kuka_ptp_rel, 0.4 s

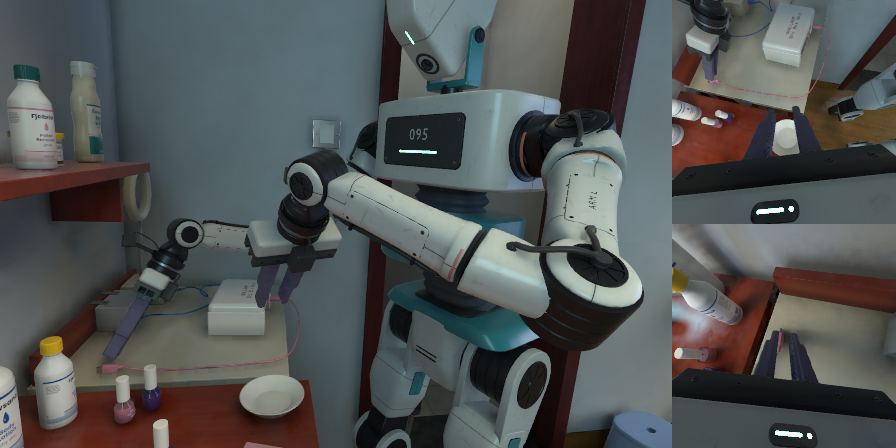R joints 30 13 -9 74 22 -68 21, 660 -251 39, 56 15 -82, -20 -93 -31, 19. L joints 57 28 -59 104 -100 78 -27, 430 -26 189, -2 -57 -82, -100 3 0, 30. Torso joints 393. Base. Camera 673 535 436, -54 -82 -19, -84 54 5

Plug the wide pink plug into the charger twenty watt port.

R: PTP_REL {A1 0.58, A2 -0.85, A3 -0.40, A4 -4.31, A5 -0.01, A6 3.59, A7 -1.24}
L: PTP_REL {A1 0.05, A2 -0.20, A3 -0.03, A4 -0.56, A5 0.11, A6 0.01, A7 -0.31}
